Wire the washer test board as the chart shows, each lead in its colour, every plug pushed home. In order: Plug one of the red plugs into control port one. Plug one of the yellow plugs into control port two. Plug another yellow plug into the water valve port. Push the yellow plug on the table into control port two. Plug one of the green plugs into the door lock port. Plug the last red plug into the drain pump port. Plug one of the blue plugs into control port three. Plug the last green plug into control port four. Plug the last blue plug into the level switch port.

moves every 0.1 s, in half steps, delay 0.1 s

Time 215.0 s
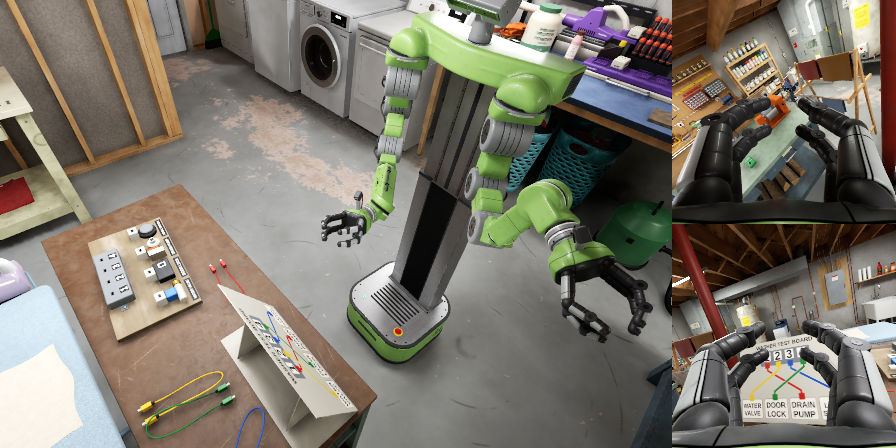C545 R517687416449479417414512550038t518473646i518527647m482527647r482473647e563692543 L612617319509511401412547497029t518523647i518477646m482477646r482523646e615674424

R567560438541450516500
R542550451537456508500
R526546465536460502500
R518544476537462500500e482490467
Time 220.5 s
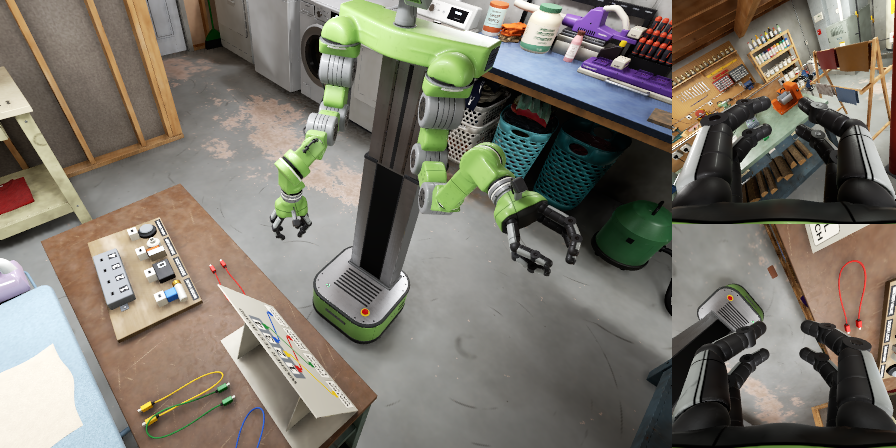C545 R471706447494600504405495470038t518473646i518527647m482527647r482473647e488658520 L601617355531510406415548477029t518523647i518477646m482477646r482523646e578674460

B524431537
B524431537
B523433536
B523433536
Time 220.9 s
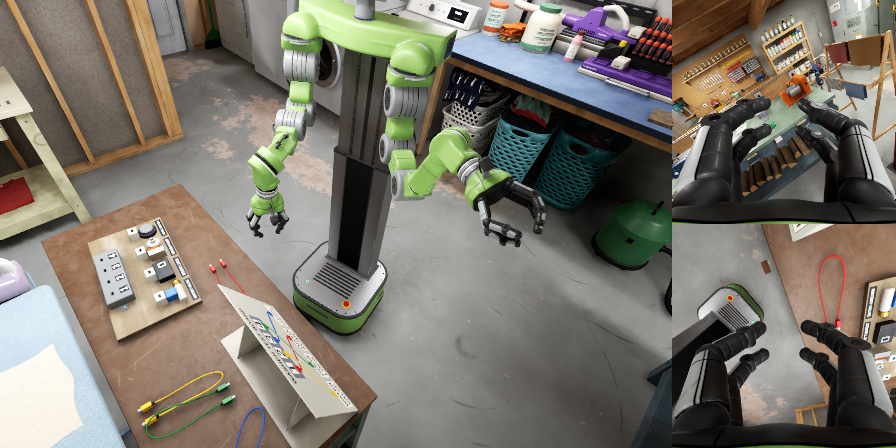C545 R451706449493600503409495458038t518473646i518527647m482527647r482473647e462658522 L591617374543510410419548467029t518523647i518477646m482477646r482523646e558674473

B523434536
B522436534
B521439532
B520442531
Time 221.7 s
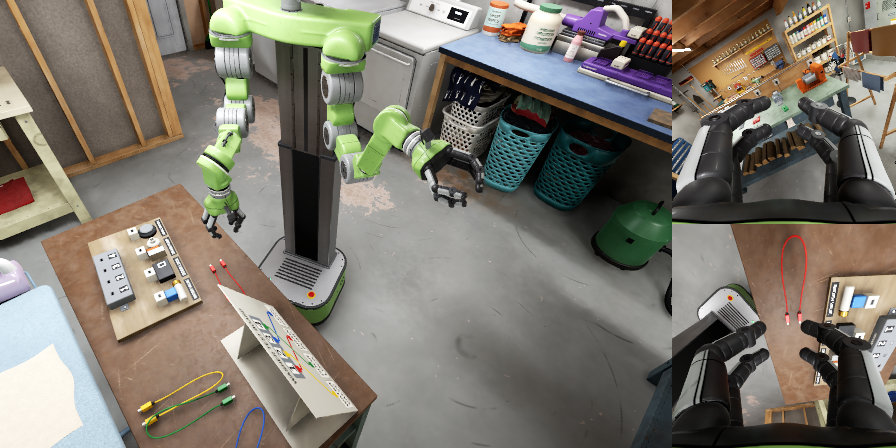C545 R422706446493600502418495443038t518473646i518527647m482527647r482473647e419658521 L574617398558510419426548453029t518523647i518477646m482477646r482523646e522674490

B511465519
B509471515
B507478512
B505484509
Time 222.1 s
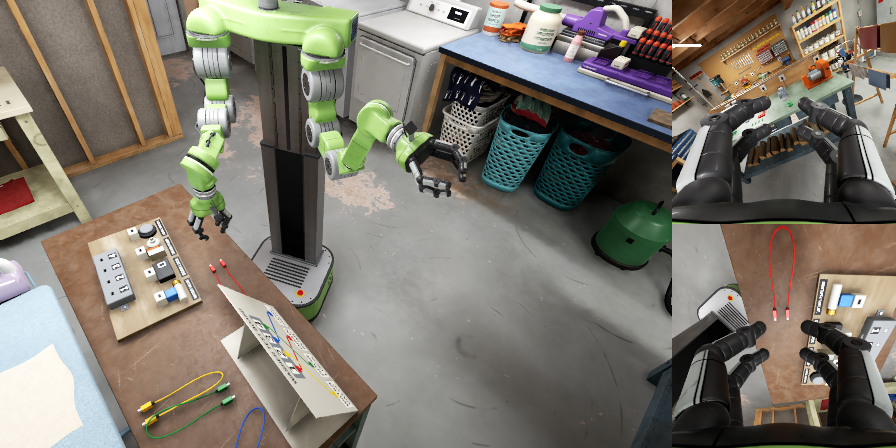C545 R414706445493600502421495438038t518473646i518527647m482527647r482473647e407658519 L568617404563510423429548449029t518523647i518477646m482477646r482523646e512674494

B504489506
hold
L503500503
hold
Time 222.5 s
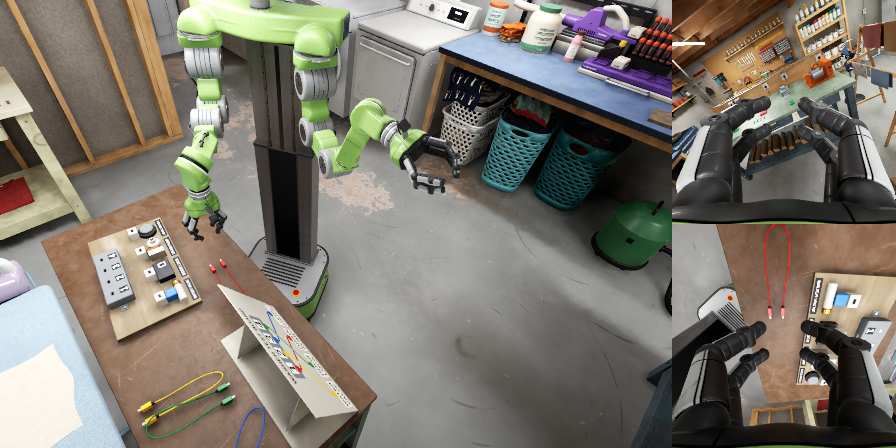C545 R412706444493600501422495437038t518473646i518527647m482527647r482473647e405658518 L566617406564510424429548448029t518523647i518477646m482477646r482523646e510674494

hold
hold
hold
hold
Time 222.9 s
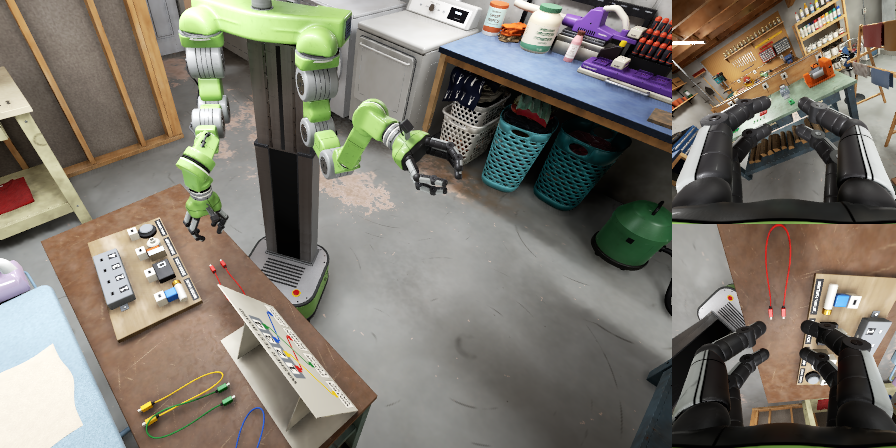C545 R413706444493600501422495437038t518473646i518527647m482527647r482473647e405658518 L567617406564510424429548448029t518523647i518477646m482477646r482523646e510674494

hold
hold
hold
hold
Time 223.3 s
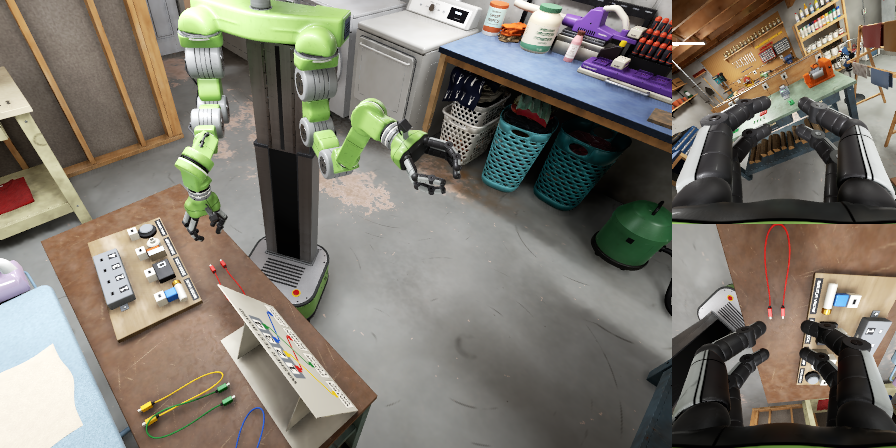C545 R413706444493600501422495437038t518473646i518527647m482527647r482473647e405658518 L567617406564510424429548448029t518523647i518477646m482477646r482523646e510674494

R499504503e499506498 L497504505e499506498
R497516503e499516498 L497514503e499516498
R497528503e499528498 L497526503e499528498
R497538503e499538498 L497536503e500538500
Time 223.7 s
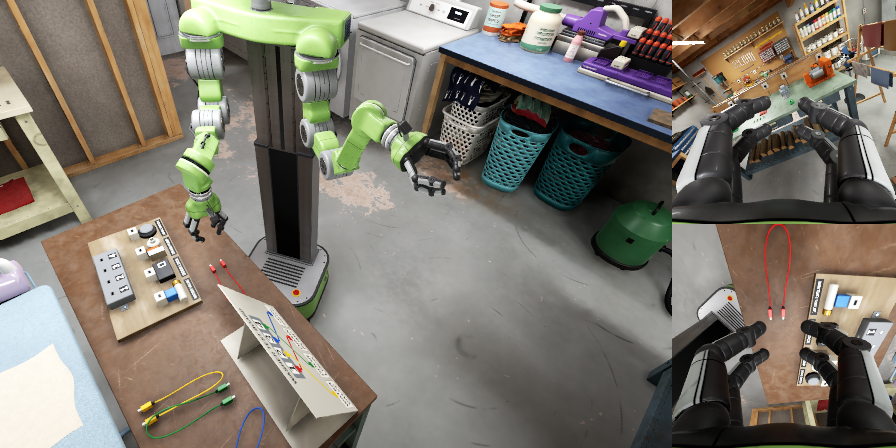C545 R412710444493600501422495437038t518473646i518527647m482527647r482473647e405662518 L567621406564510424429548448029t518523647i518477646m482477646r482523646e510677495

R499546503e499546498 L499546503e498546501
R499552503e499550498 L499550503e499550503
R499548503e499548498 L499548504e498548501
R499542504e499544498 L497542505e499544498
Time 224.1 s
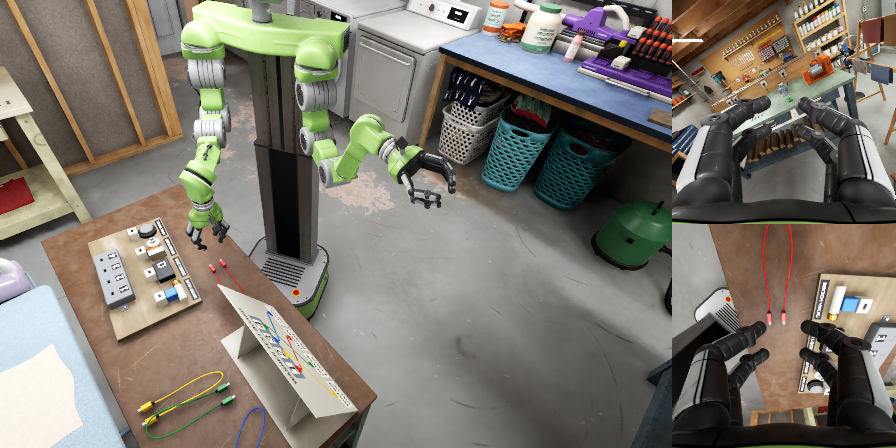C545 R412720444493600502422495437038t518473646i518527647m482527647r482473647e405672518 L567630406564510424429548448029t518523647i518477646m482477646r482523646e510688495

R499542503e499544498 L497542503e499544498
R499544503e501544497 L497542503e499544498
R499542503e501542497 L499540503e499542498
R499540503e499542498 L499538503e499540498
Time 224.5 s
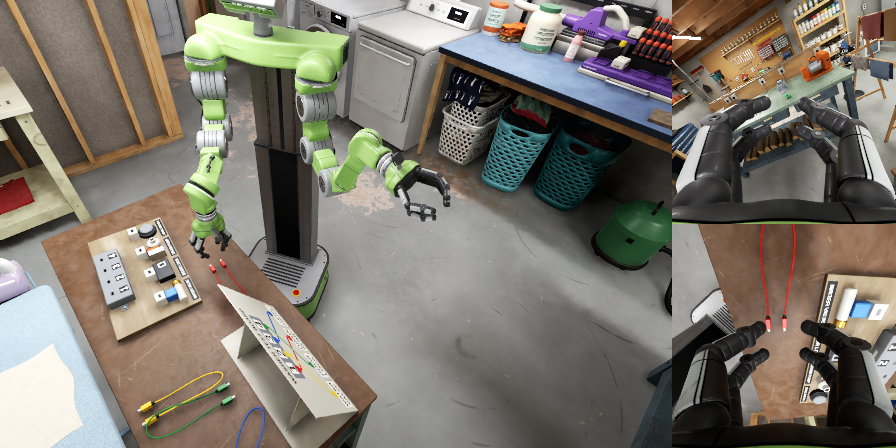C545 R412730444493600501422495437038t518473646i518527647m482527647r482473647e405682518 L567640406564510424429548448029t518523647i518477646m482477646r482523646e510697495

R499540503e499542498 L499540504e499542498
R499538503e499540498 L499538504e501542497
R499540503e499542498 L499538503e499542498
R499538503e499542498 L497538503e499540498
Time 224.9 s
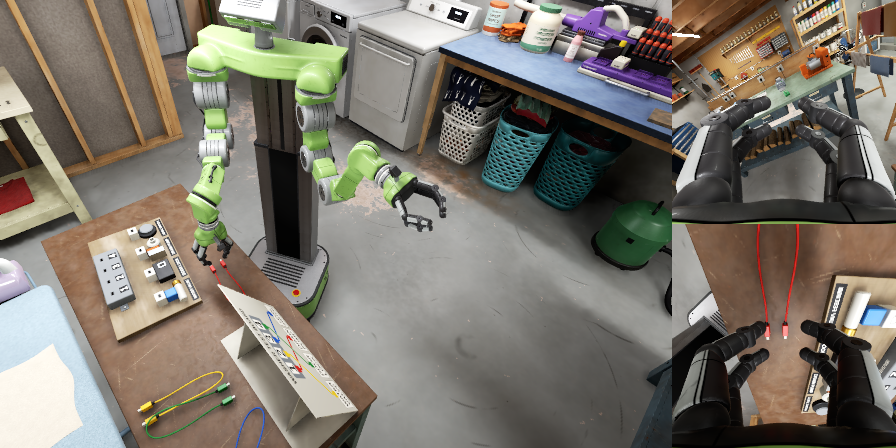C545 R412739444493600501422495437038t518473646i518527647m482527647r482473647e405691518 L567649406564510424429548448029t518523647i518477646m482477646r482523646e510707495

R499538504e499542498 L497538503e499540498
R499540503e499542498 L499540504e500542500
R499538503e501538497 L499536504e501540497
R499528503e501532497 L499526503e502532493
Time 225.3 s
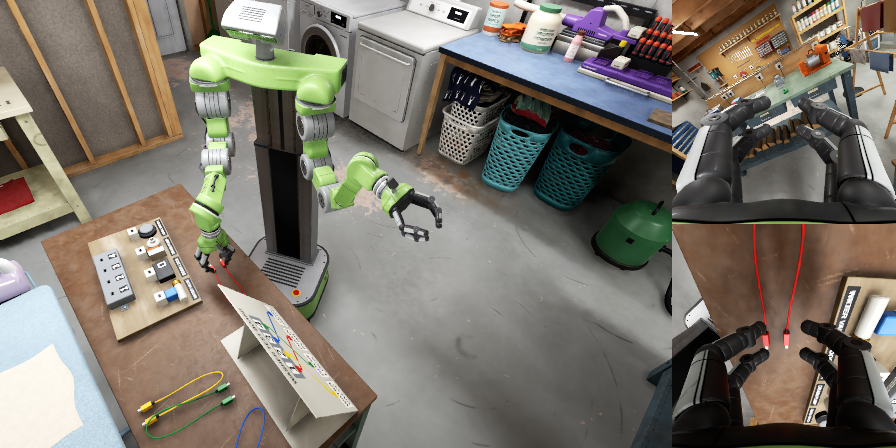C545 R413749444493600501422495437038t518473646i518527647m482527647r482473647e405700518 L567659406564510424429548448029t518523647i518477646m482477646r482523646e510716495

R499514503e501522497 L497514503e502520493
hold
hold
hold
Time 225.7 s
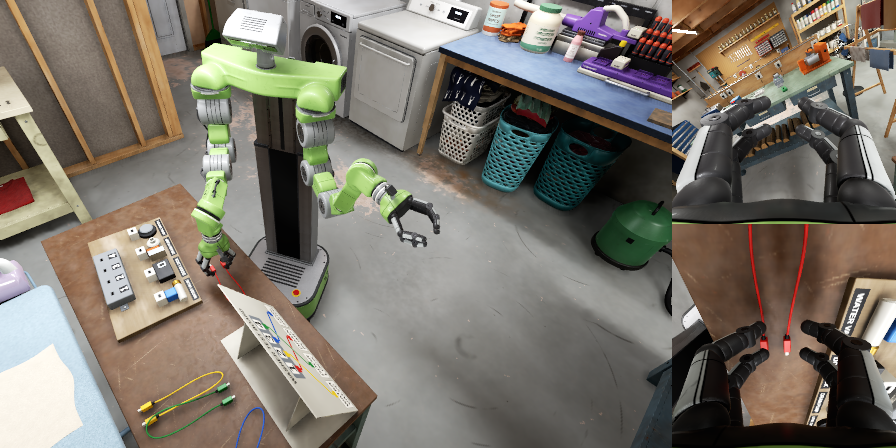C545 R412750444493600501422495437038t518473646i518527647m482527647r482473647e405703518 L567661406564510424429548448029t518523647i518477646m482477646r482523646e510718494

hold
hold
R499500503 E494501
L499498503 E474505
E445511
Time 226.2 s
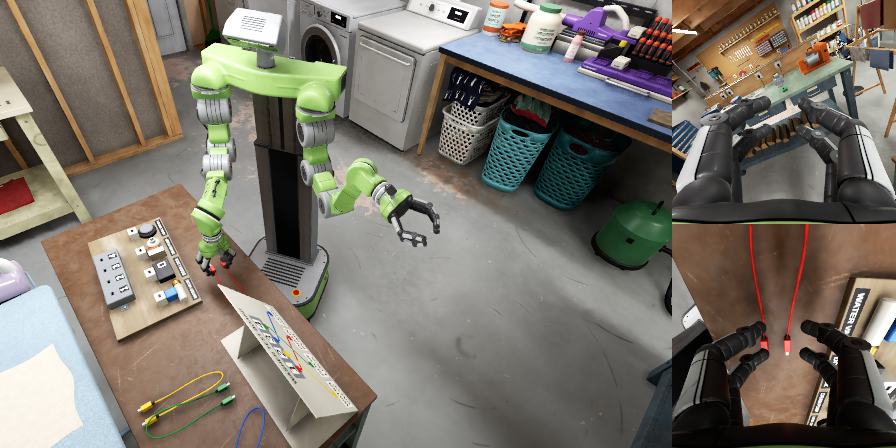C545 R412751444493600501422495437038t518473646i518527647m482527647r482473647e405703518 L567661406564510424429548448029t518523647i518477646m482477646r482523646e510718494

E421516
E417517
E437513
hold
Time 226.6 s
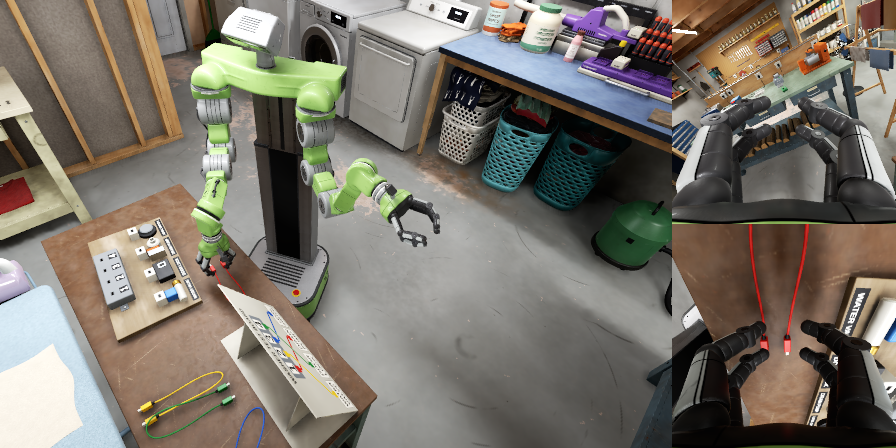C545 R412751444493600501422495437038t518473646i518527647m482527647r482473647e405703518 L567661406564510424429548448029t518523647i518477646m482477646r482523646e510718494

hold
hold
hold
hold
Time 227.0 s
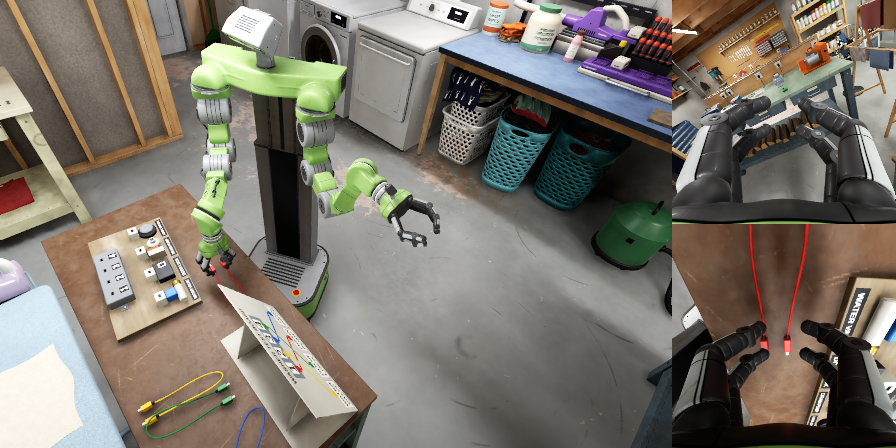C545 R412751444493600501422495437038t518473646i518527647m482527647r482473647e405703518 L567661406564510424429548448029t518523647i518477646m482477646r482523646e510718494

hold
R498500504
R491500508500502500500
R484500515
R482498516500502500500
R484500515500502500500
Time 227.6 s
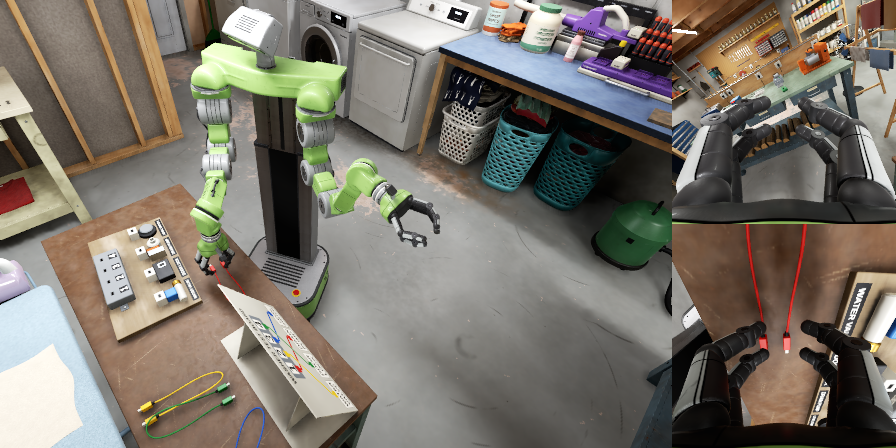C545 R410751446493600502422495438038t518473646i518527647m482527647r482473647e404703520 L567661406564510424429548448029t518523647i518477646m482477646r482523646e510718494

R490500509
R497500505
hold
hold
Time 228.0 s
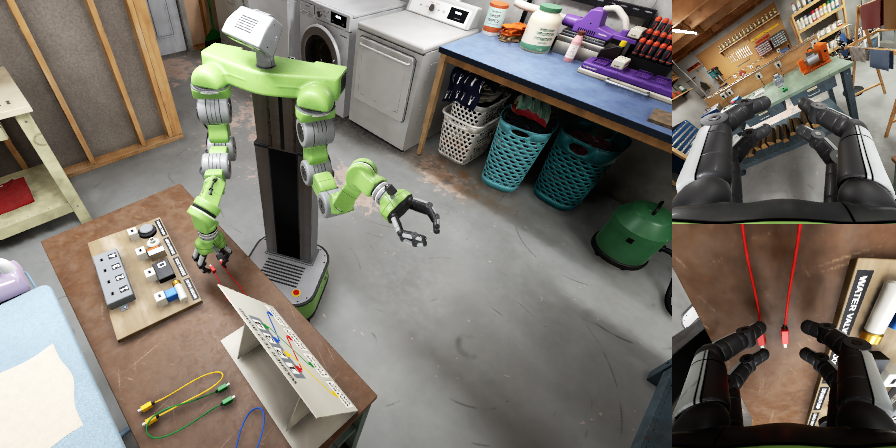C545 R409751447493600502421495439038t518473646i518527647m482527647r482473647e403703521 L567661406564510424429548448029t518523647i518477646m482477646r482523646e510718494

R497508503t500502500i500497500m500497500r500503500
R494518503500500497500t500505500i500495500m500495500r500505500
R493530501500500494500i500495500m500495500r500505500
R493536501500498494500t500505500i500495500m500495500r500505500
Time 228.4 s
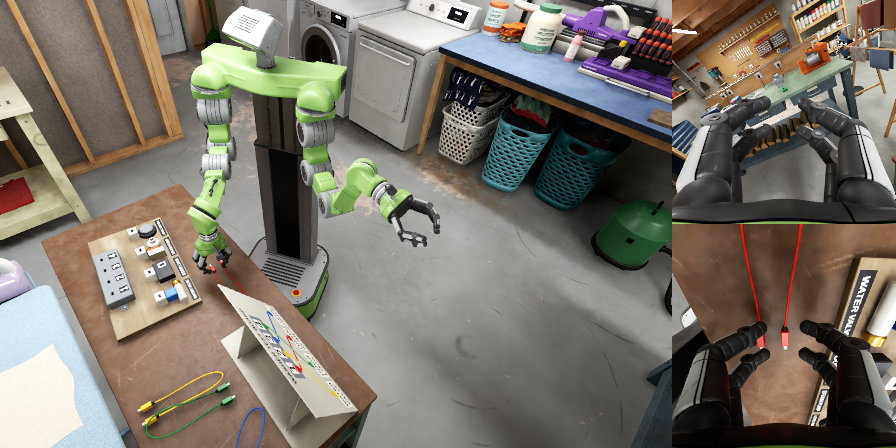C545 R408754447494600502421496439032t518476646i518524647m482524647r482476647e403706521 L567661406564510424429548448029t518523647i518477646m482477646r482523646e510718494

R494538503t500501500i500498500m500498500r500502500
R496536504t500508498i500487496m500487496r500513496
R498528504t500502500i500498500m500498500r500502500
R498518504t500506498i500491497m500491497r500509497
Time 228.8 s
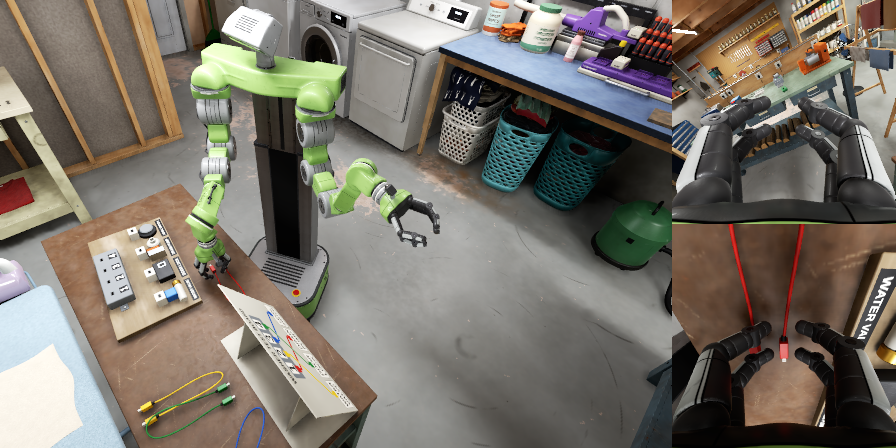C545 R408762447496600502422498438019t518482646i518516645m482516645r482484645e402710522 L567661406564510424429548448029t518523647i518477646m482477646r482523646e510718494

R498510504t500498501i500504502m500504502r500496502
R499502501
Rr500494502
R500500503t500501501i500499501m500499501r500500501
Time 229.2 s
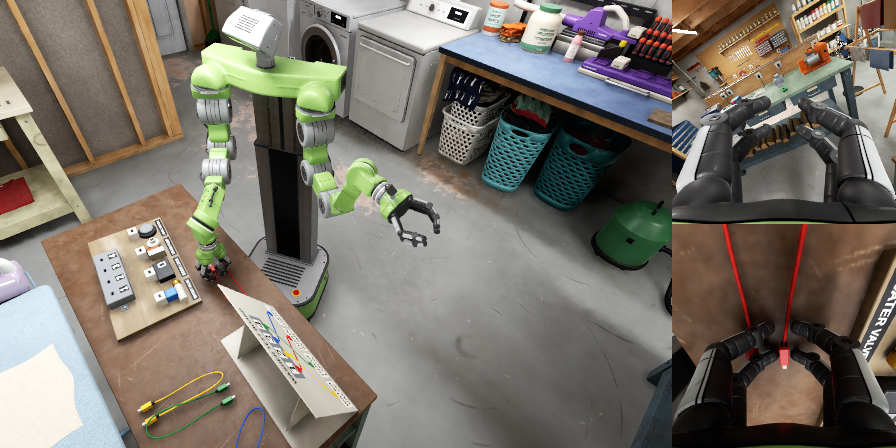C545 R407764447496600502422498438020t518482646i518518647m482518647r482483646e402710522 L567661406564510424429548448029t518523647i518477646m482477646r482523646e510718494

Rt500504500i500495500m500495500r500504500
hold
Rt500505500i500494500m500494500r500505500
Rt500504500i500495500m500495500r500505500
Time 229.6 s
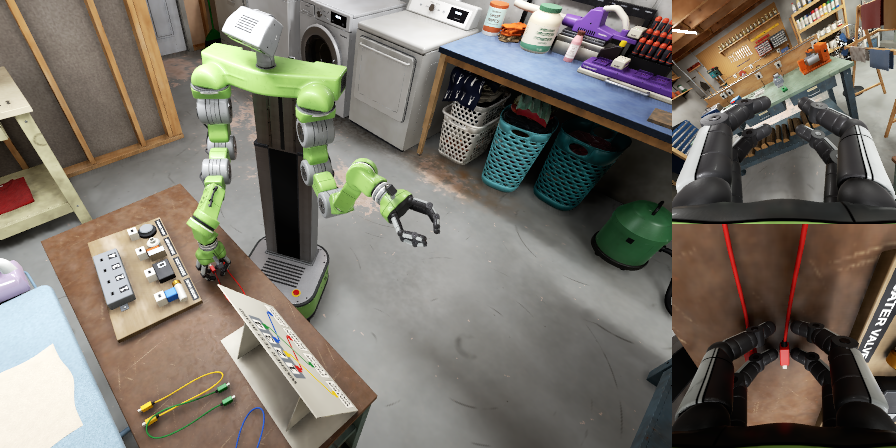C545 R408764447496600502422498438013t518485646i518514647m482514647r482486646e402710522 L567661406564510424429548448029t518523647i518477646m482477646r482523646e510718494

Rt500504500i500495500m500495500r500505500
Rt500505500i500494499m500500499r500500499
Ri500494499r500500499
Rt500504500i500494500m500500499
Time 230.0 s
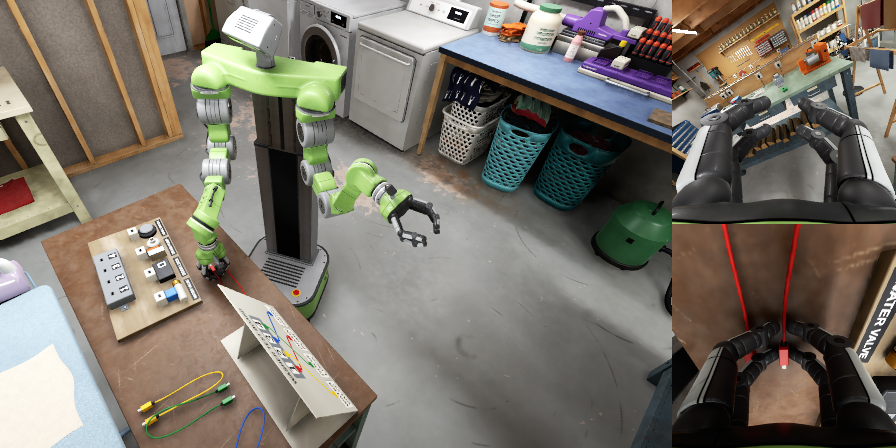C545 R408764447496600502422498438002t518491646i518509647m482513647r482486647e402710522 L567661406564510424429548448029t518523647i518477646m482477646r482523646e510718494

Rt500505500
Ri500494500
R499502501501500499500t500502499i500496499r500501500
Rt500514493i500479489m500481492r500519492
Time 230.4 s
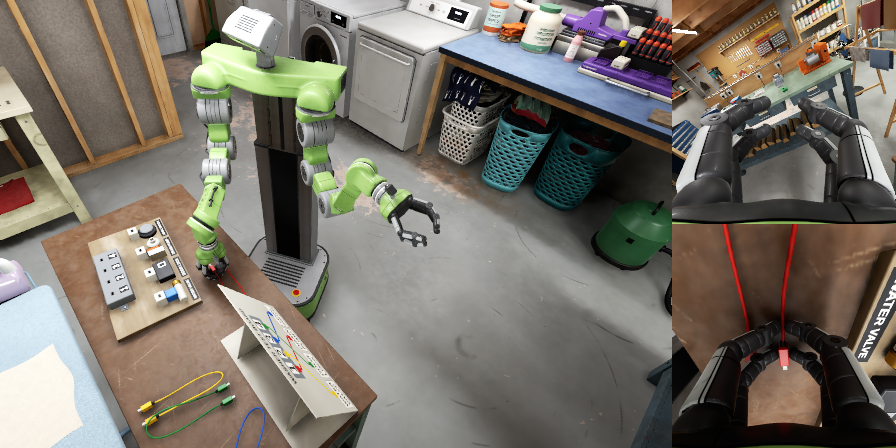C545 R408763447496600502422498438001t518491648i518508648m482513647r482486647e402710522 L567661406564510424429548448029t518523647i518477646m482477646r482523646e510718494

Rt500526485i500464476m500466480r500534481
R500502503t500534477i500455464m500457469r500543469
R500496503t500533478m500459470r500542470
R500486503i500459467
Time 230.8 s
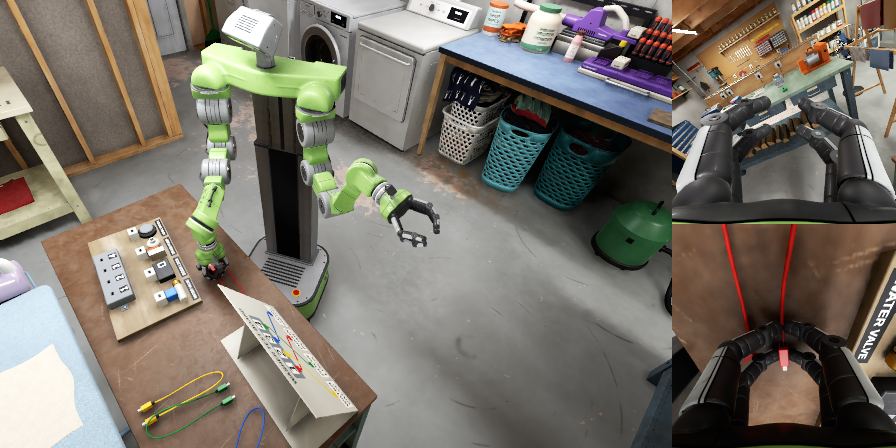C545 R408764447496600503422499438000t520495646i518504646m482510646r482489646e402710522 L567661406564510424429548448029t518523647i518477646m482477646r482523646e510718494

R500474503t498529480r500541471
R498468504
R500462503
R499464501
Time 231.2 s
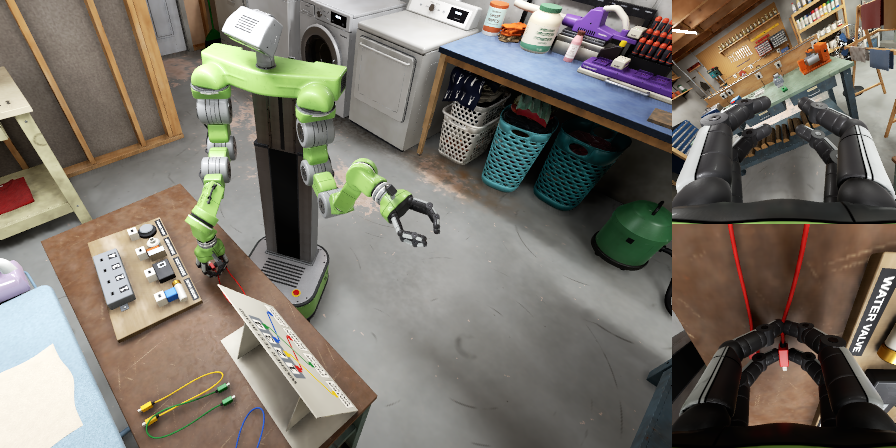C545 R408758447496600502422499438000t520495646i518505646m482510646r482489646e402706522 L567661406564510424429548448029t518523647i518477646m482477646r482523646e510718494

R499470501
R499478501
hold
R500496503
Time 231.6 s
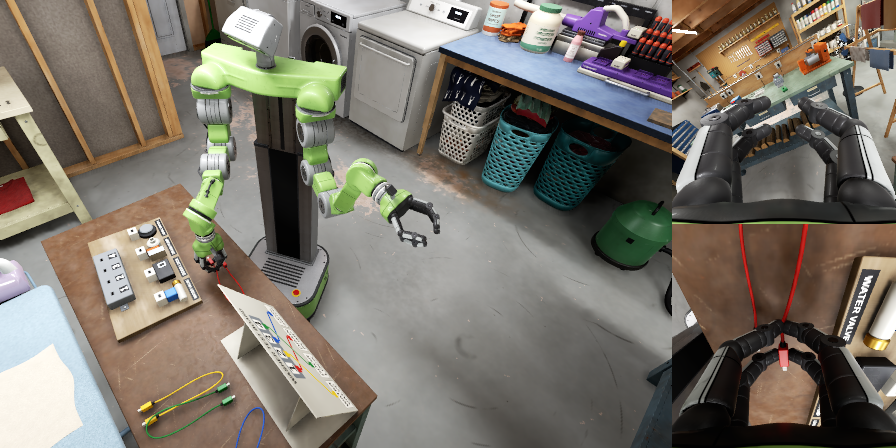C545 R408753447496600502422499438000t520495646i518505646m482510646r482489646e402704521 L567661406564510424429548448029t518523647i518477646m482477646r482523646e510718494

hold
hold
R490478498496500498500
R479454495492502494500
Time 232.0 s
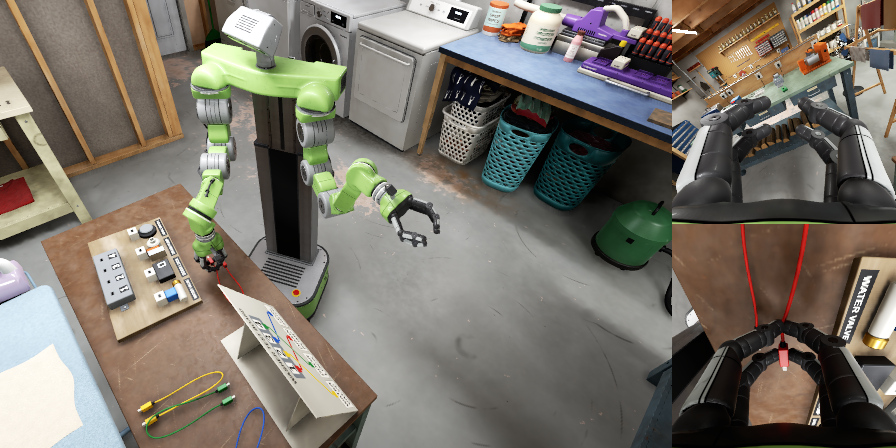C545 R407751446497600501422498438000t520495646i518505646m482510646r482489646e402703521 L567661406564510424429548448029t518523647i518477646m482477646r482523646e510718494

R458440486482502486500e474500504 Le497500500
R437436478473502479500
R415438471463502471500
R403442466455502465500
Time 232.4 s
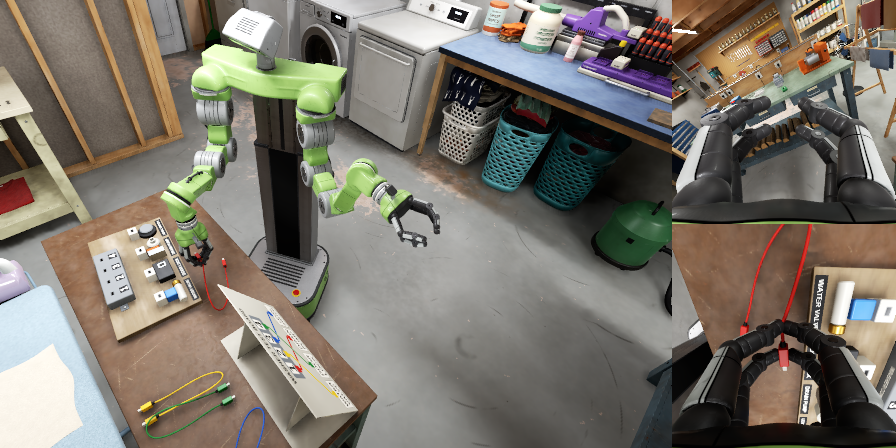C545 R392736440515596478420499440000t520495646i518505646m482510646r482489646e393704524 L567661406564510424429548448029t518523647i518477646m482477646r482523646e510718494

R400460466450502462500
R403474466447504462500
R403486466446504460500
R403492469447504459500
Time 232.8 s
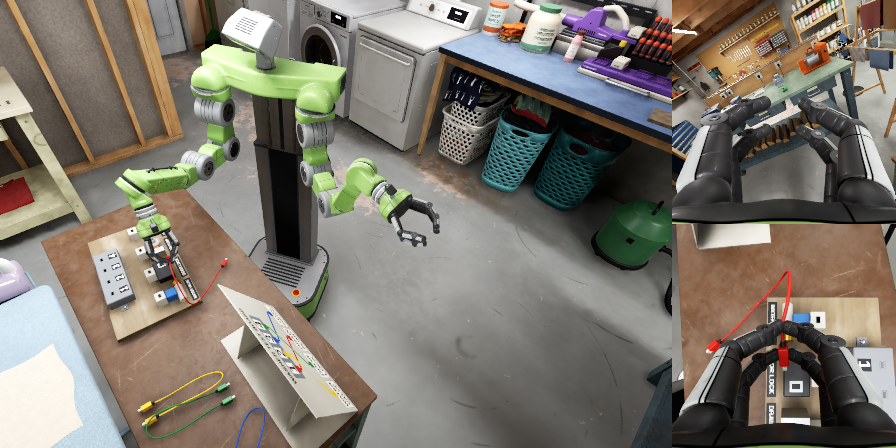C545 R375730432537577448419500441000t520495646i518505646m482510646r482489646e380711530 L567661406564510424429548448029t518523647i518477646m482477646r482523646e510718494

R401500468447504459500
R400506466446504460500
R394516463446504460500
R390524461450506462500
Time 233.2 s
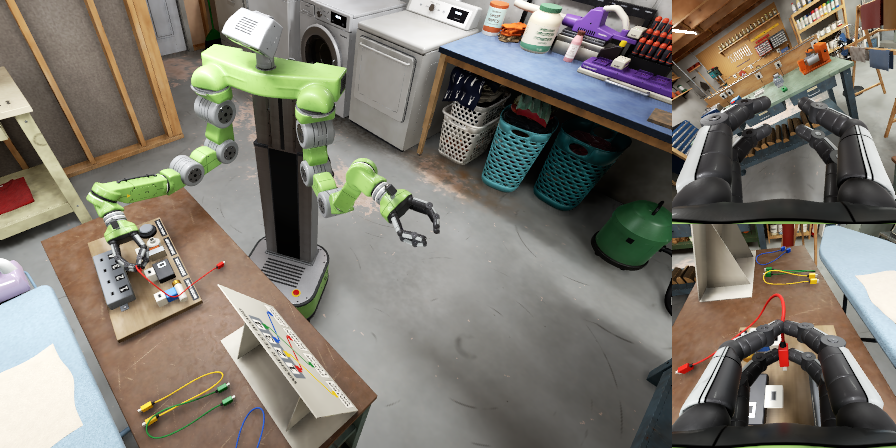C545 R353730423554537425418502442000t519495645i518504646m482510646r482489646e367719530 L567661406564510424429548448029t518523647i518477646m482477646r482523646e510718494

R400534463458506468500
R418542468467504476500
R451544482480504486500
R481538493490504495500
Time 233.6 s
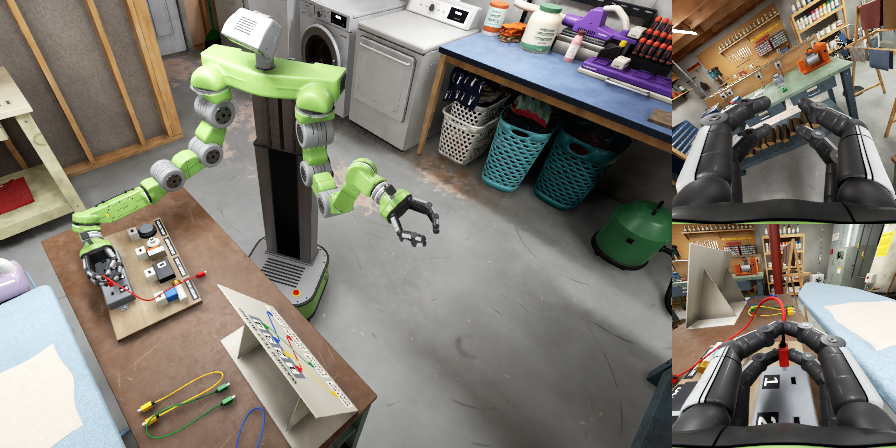C545 R335739416556507418417503444000t519495645i518504646m482510646r482489646e353718522 L566661406564510424429548448029t518523647i518477646m482477646r482523646e510718494

R499524499497502497500
hold
hold
hold
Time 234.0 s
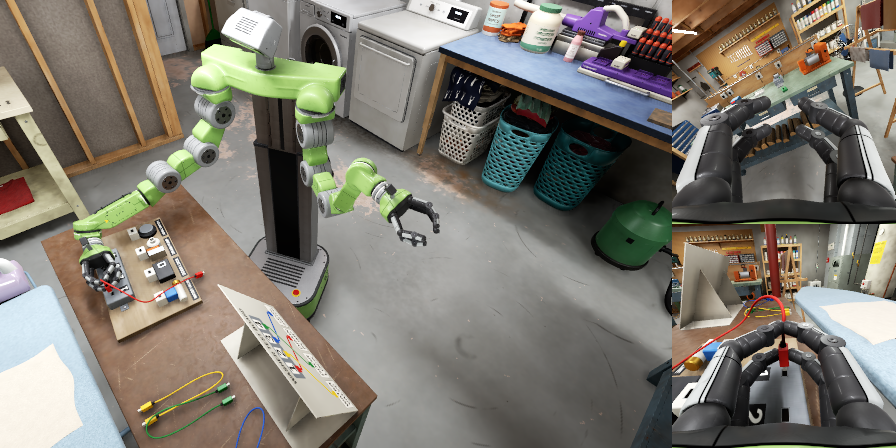C545 R335740416556505417417504444000t519495645i518504646m482510646r482489646e352718521 L567661406564510424429548448029t518523647i518477646m482477646r482523646e510718494

hold
R501500501
hold
hold
R504504502
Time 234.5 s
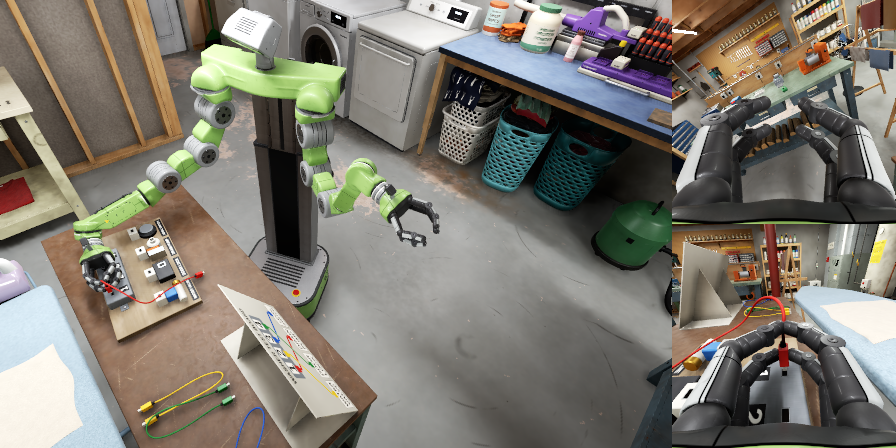C545 R335741416556506417417504444000t519495645i518504646m482510646r482489646e352718521 L566661406564510424429548448029t518523647i518477646m482477646r482523646e510718494

R506510500
hold
hold
hold
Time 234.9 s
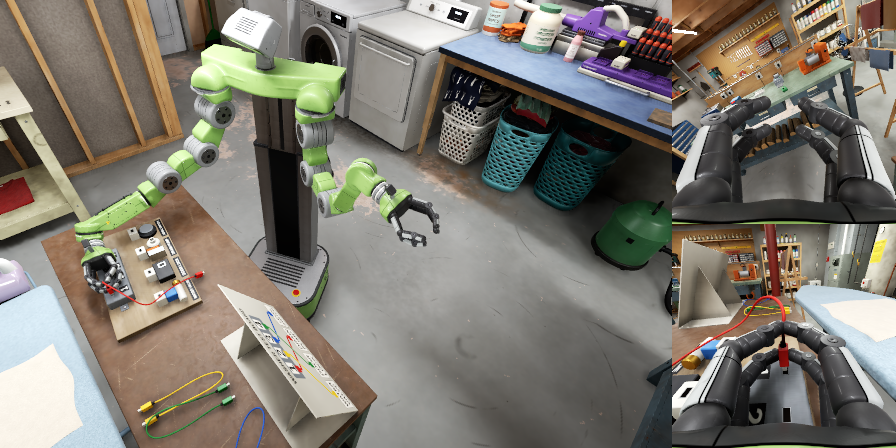C545 R336742415556506417417504444000t519495646i518504646m482510646r482489646e352719521 L567661406564510424429548448029t518523647i518477646m482477646r482523646e510718494

hold
hold
R501498501500498500500
hold
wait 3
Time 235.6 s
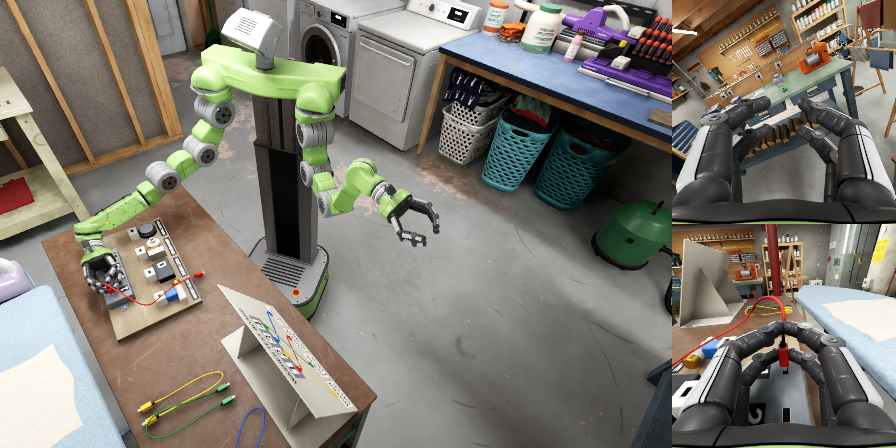C545 R336742415557506418418504443000t519495646i518504646m482510646r482489646e352718521 L567661406564510424429548448029t518523647i518477646m482477646r482523646e510718494

R500500503
R498502504
R498504504
R500508503
R501510504
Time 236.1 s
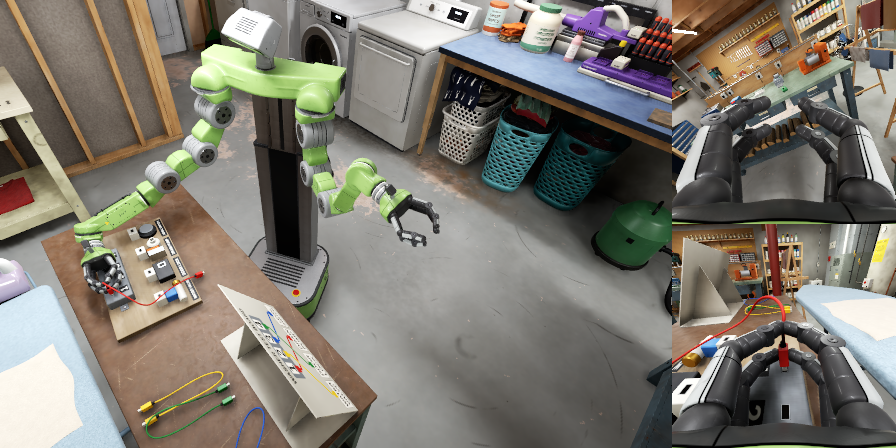C545 R335743416557506418418504443000t520495646i518504646m482510646r482489646e351718520 L567661406564510424429548448029t518523647i518477646m482477646r482523646e510718494

R500514506
R500520506500500500500
R500526506
R500530506
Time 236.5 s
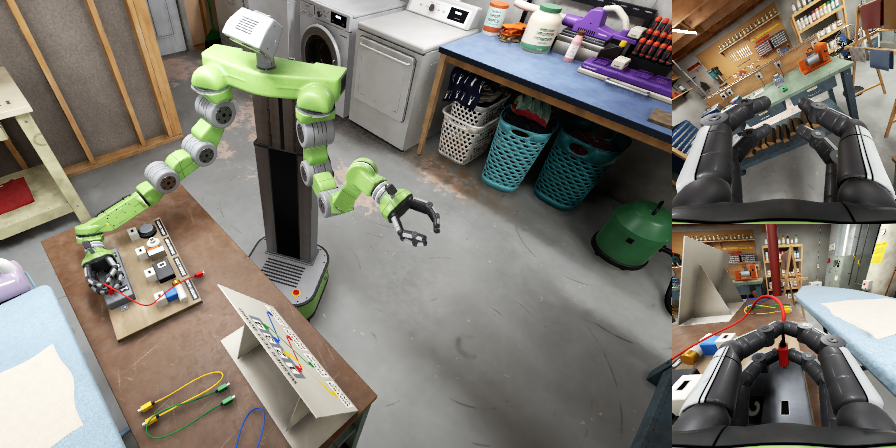C545 R335745416557504418418503443000t520495645i518504646m482510646r482489646e351718520 L567661406564510424429548448029t518523647i518477646m482477646r482523646e510718494

R500532506
R501526504m500460471
hold
R501520504
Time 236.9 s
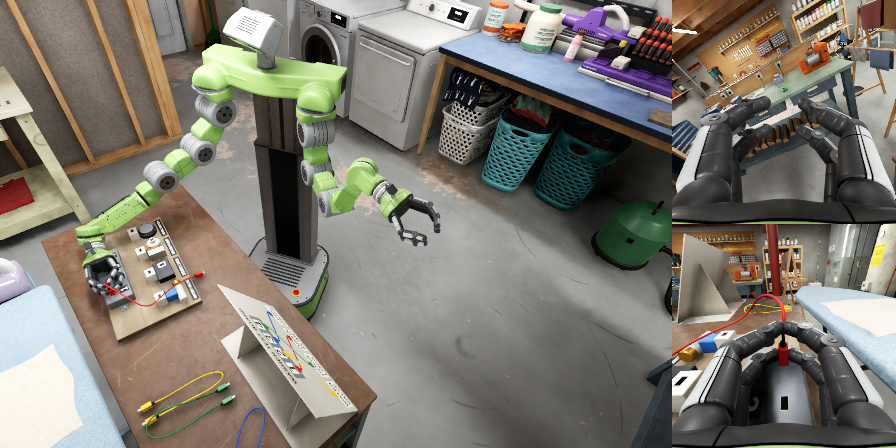C545 R335746416557504418418503443000t520495645i518504646m482510645r482488646e350718519 L567661406564510424429547448029t518523647i518477646m482477646r482523646e510718494

R501512504
R501506501
R501500501
R503500503
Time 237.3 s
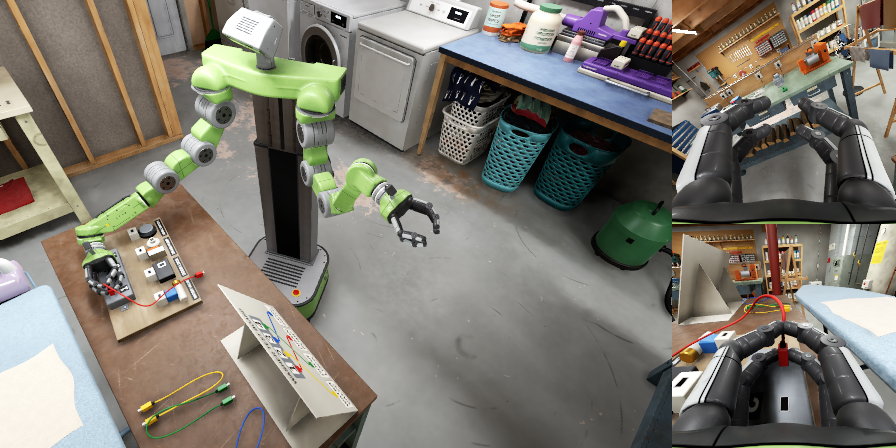C545 R335745416557505418418504443000t520495645i518504646m482510646r482489646e351718520 L567661406564510424429548448029t518523647i518477646m482477646r482523646e510718494

hold
hold
hold
hold
Rt499525484i500463472m500463475r500538475
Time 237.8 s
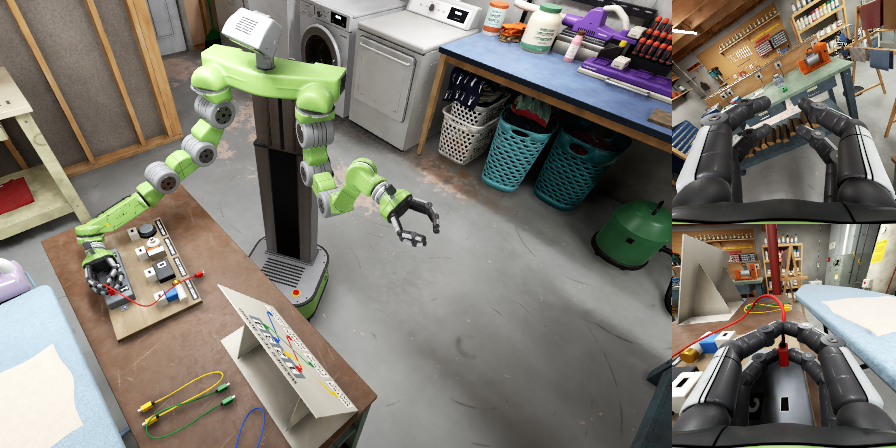C545 R335745416557505418418504443000t520495646i518504646m482510646r482489646e351719520 L566661406564510424429548448029t518523647i518477646m482477646r482523646e510718494

Rt499511493i500481487m500479489r500522488
Rt499493500i500505498m500501499r500501499
Rt499486501i500515500m500509501r500493501
Rt499485502i500517501m500510501r500492501
Rt499489501i500513501m500509501r500492501
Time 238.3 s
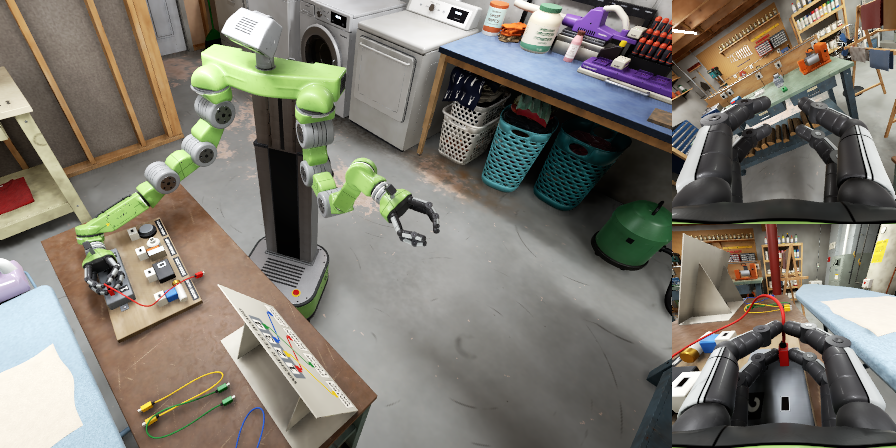C545 R335746416557505418418504443016t519483646i518515646m482516646r482484646e351719520 L567661406564510424429548448029t518523647i518477646m482477646r482523646e510718494

Rt500497500i500505501m500504500r500496500
Rt500501500i500500501m500501500r500499500
R495494512t500496500i500505500m500505500r500495500
R481490530t500489500i500510500m500511500r500489500
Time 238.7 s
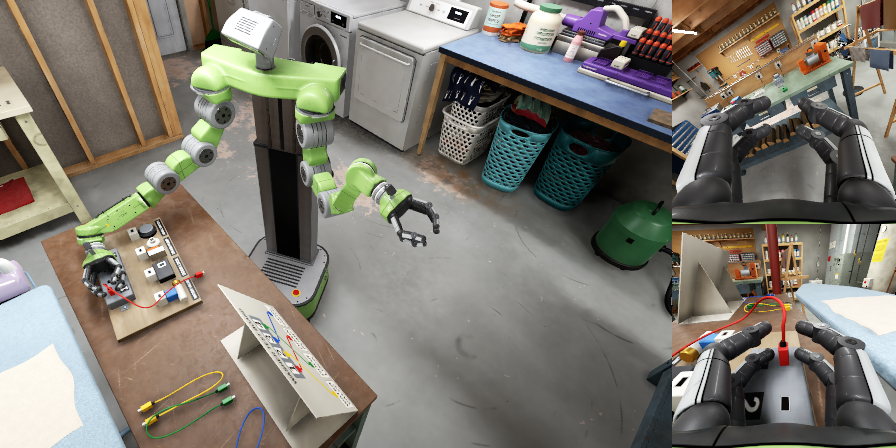C545 R335745417557506418418504443025t519480647i518521647m482521647r482480647e351719521 L567661406564510424429548448029t518523647i518477646m482477646r482523646e510718494

R466486552t500484500i500515500m500515500r500484500
R454480571i500512500r500488500
R442476582501496510500t500494500
R431474591503492530500
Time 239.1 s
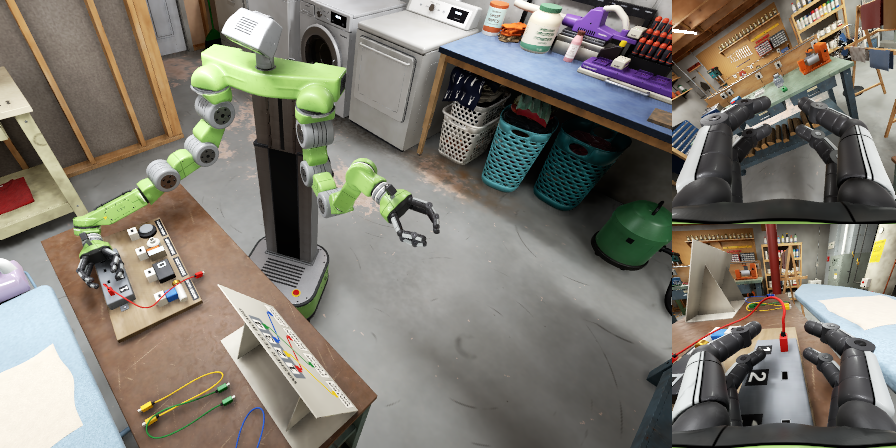C545 R327743428557506418418503444053t519465647i518534647m482534647r482466647e348720529 L567661406564510424429548448029t518523647i518477646m482477646r482523646e510718494

R424472589506486546500
R423476582511482554500
R425476572514482560500t500506500i500494500m500494500r500506500
R430480565518482562500t500511500i500488500m500489500r500512500
